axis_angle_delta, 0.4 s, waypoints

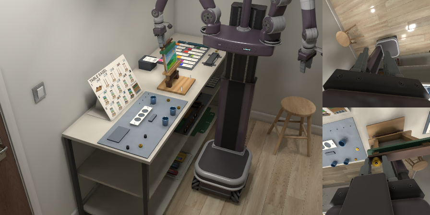R 43 -521 1143, 0 17 -99, -100 2 0, 31. L 191 410 1224, -25 9 -96, 84 -47 -27, 40. Base. Camera 2085 365 2112, -76 -33 -56, -40 92 0

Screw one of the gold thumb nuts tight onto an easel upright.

right position: 0.0 0.0 0.0; rotation: 0.00 -0.16 0.99 48.9
left position: 0.0 0.0 0.0
base: 0.0 0.0 0.0
